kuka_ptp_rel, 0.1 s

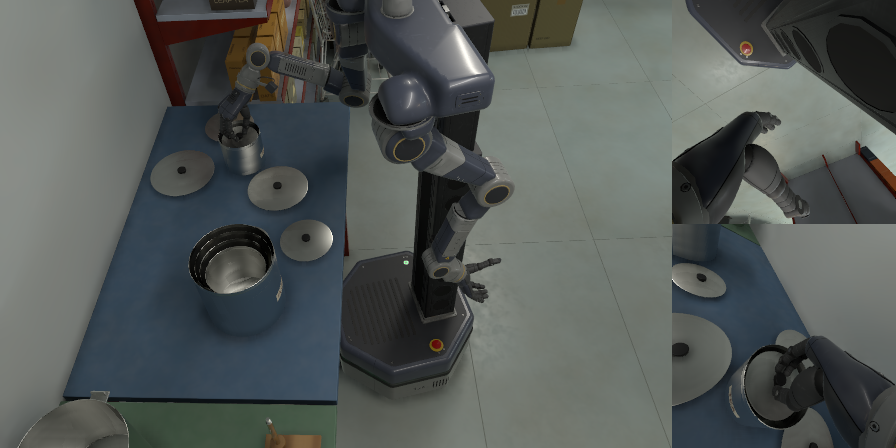R joints 91 23 -71 107 47 -81 -36, 426 -299 938, 3 2 -100, 89 45 4, 20, tips 14 29 124, 24 63 126, 6 65 125, -10 43 56, -22 42 50. L joints 0 -42 0 59 0 -59 0, -210 193 646, -98 -1 -19, -19 0 98, 96, tips 15 21 118, 21 -115 119, 4 -115 120, -13 -116 117, -28 -113 96. Torso joints 665. Base. Camera 342 1041 2051, -8 -63 -77, -97 21 -7

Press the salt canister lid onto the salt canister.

R: PTP_REL {A1 -1.38, A2 1.42, A3 1.05, A4 0.89, A5 0.90, A6 -0.99, A7 1.63}
R: GRIP(46.6)
R: SET_thumb({thumb_x 0.1, thumb_y -3.3, thumb_z 0.0})
R: SET_index({index_x -0.1, index_y 3.2, index_z 0.0})
R: SET_middle({middle_x 0.0, middle_y 3.2, middle_z 0.0})
R: SET_ring({ring_x 0.0, ring_y -0.1, ring_z 1.7})
R: SET_little({little_x 0.0, little_y -0.1, little_z 1.6})
